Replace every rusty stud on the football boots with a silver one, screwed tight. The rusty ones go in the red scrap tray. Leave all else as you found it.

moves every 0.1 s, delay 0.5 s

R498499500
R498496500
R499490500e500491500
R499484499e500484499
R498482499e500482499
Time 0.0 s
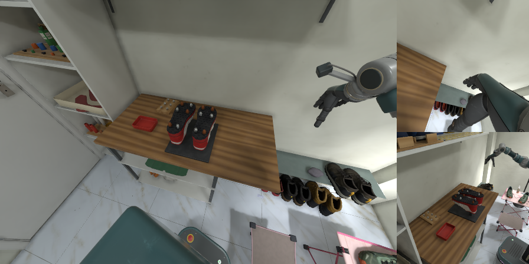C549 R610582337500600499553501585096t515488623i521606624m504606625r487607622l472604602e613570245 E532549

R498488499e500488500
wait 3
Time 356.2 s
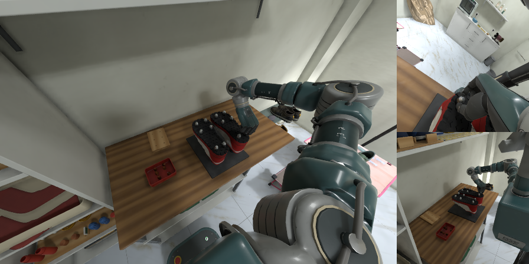C549 R559624353500600500541500409004t515534624i515561626m507545563r490543556l478541551e592553315 E470549

R500499500501558500500
R499499500501558500500
R500499500501558501500
R500498500501558501500
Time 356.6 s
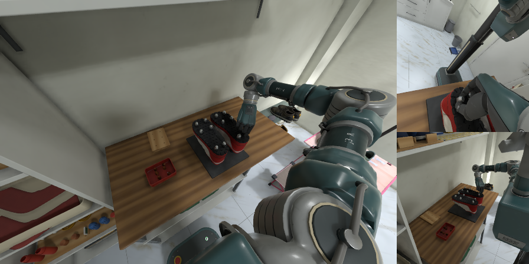C549 R559624354501600500464500407004t517534624i516561626m507545563r490543556l478541551e596556310 E470549

R500498500501558500500t499509497i502488496e521514450
R499498499501554500500
R499498500501536501500
hold
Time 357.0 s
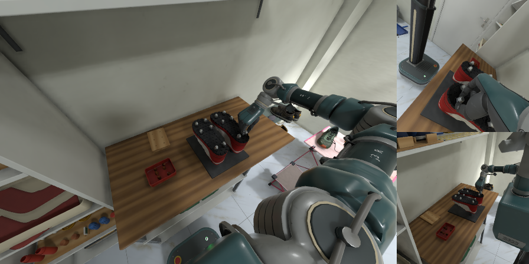C549 R559624354501600500408501461004t517533624i516559625m507545563r490543556l478541551e607558296 E470549

R499498500
hold
hold
Rt500505499i500495499
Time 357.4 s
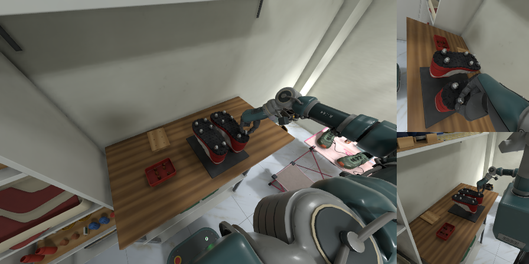C549 R559623354501600500406501535005t516532624i516559625m507545563r490543556l478541551e615562278 E470549

R499498499500498500500t501500500i500499500
R499499499500495500500t500499500i500501500
R499499500500490500500t500499500i500501500
R500500499500473500500t500498500i500502500
R500500499500454500500t500497500i500503500
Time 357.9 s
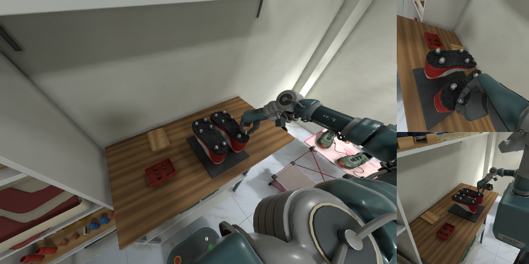C549 R559623354500600500409500540005t515532624i516558625m507545563r490543556l478541551e616562275 E470549

R499500499500443500500t500496500i500506500m500499504r500498504l500500502
R498499499500441500500t499498500i499506499l500499503
R498499498500441500500m500498505r500498507l501498506
R498499498500440500500i499501500m500500506e470491546
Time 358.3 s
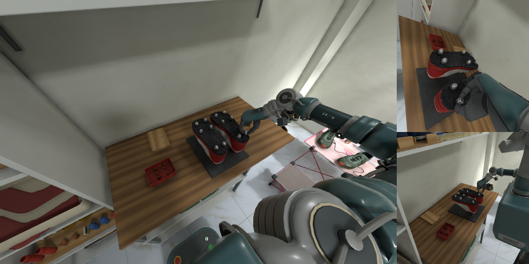C549 R559623354500600500405500531008t516530624i516560626m507545563r490543556l478541551e616561276 E470549

R499499498499440499500r500500504l500500503
R500499498499441499500m499501504r500500502l500500502
R500500498500441499500r500500502
R500500497500441499500m500500502
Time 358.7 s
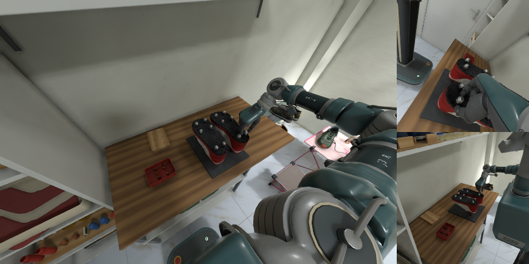C549 R559623354500600501410500456014t515526624i515567625m507544566r490541559l478541554e609559292 E470549

R500500497500440499500m500500502l500500501
R500499498500441499500
R500499498500441499500
R500500498500441499500
